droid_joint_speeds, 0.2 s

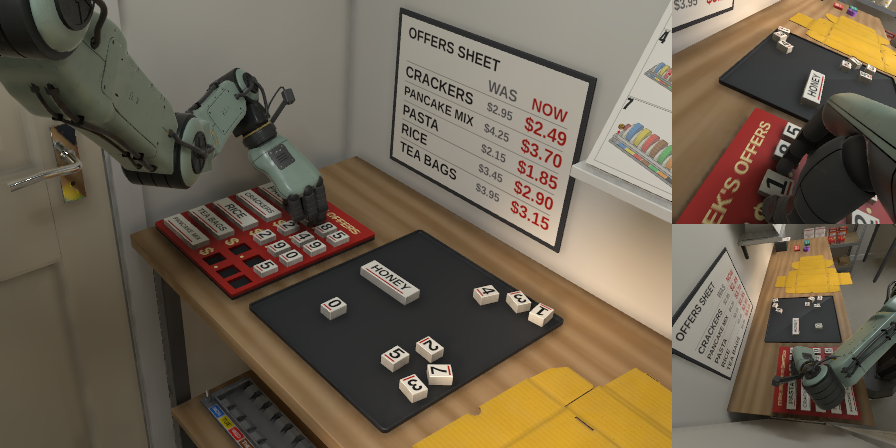R joints -60 39 48 -35 -100 136, 507 453 35, 26 12 -96, 29 -96 -4, 14, tips 19 32 149, 21 77 149, 8 53 86, -13 48 77. Torso joints 738. Camera 100 -685 775, 32 78 -53, 93 -36 2

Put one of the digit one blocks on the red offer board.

[-0.01, 0.03, -0.02, 0.00, -0.01, 0.01, 0.85, 0.000, -0.007, 0.000, -0.004, 0.018, -0.002, 0.000, 0.000, 0.000, 0.000, 0.000, 0.000, 0.000]
